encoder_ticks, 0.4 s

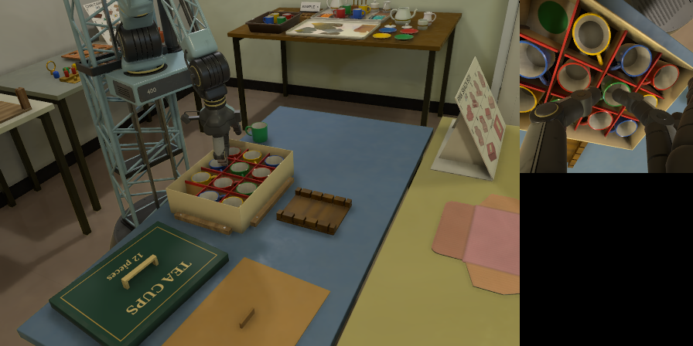R joints 19 32 8 117 1 38 -144, 589 -88 130, -11 11 -99, -65 74 16, 15, tips 0 -20 175, 30 116 164, 0 19 178, -30 113 166. Torso joints 494. Base. Camera 1525 -778 767, -64 56 -52, 69 72 -8
2262,2411,2141,3384,2064,2484,409,15,0,-20,175,30,116,164,0,19,178,-30,113,166,494,0,0,2048

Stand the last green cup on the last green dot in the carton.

2204,2360,2187,3480,2038,2453,406,16,0,-20,175,30,124,157,0,18,178,-30,124,158,495,0,0,2048
